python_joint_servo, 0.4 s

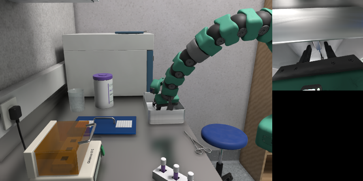R joints -31 13 -23 24 15 11 69, 497 365 20, 43 -12 -89, 27 96 0, 44. Torso joints 407. Camera -286 979 438, 83 -48 -29, -50 -86 -1
arm.servo_j([-0.535, 0.227, -0.406, 0.412, 0.262, 0.187, 1.196])
arm.gripper.move(0.044)
torso.move(0.407)

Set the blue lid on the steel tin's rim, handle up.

arm.servo_j([-0.554, 0.203, -0.371, 0.408, 0.240, 0.209, 1.113])
